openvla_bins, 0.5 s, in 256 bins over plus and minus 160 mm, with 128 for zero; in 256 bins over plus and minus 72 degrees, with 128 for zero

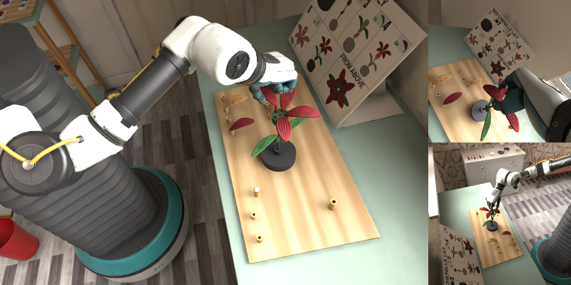R 116 -104 649, 16 50 85, 78 -60 20, 11, tips 15 29 124, 15 66 125, 7 43 71, -10 41 63, -21 39 57. Base. Camera 712, -16 -57 -80

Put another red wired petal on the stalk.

130 134 138 128 128 128 0 128 128 128 128 128 128 128 128 128 128 128 128 128 128 128 128 128 128
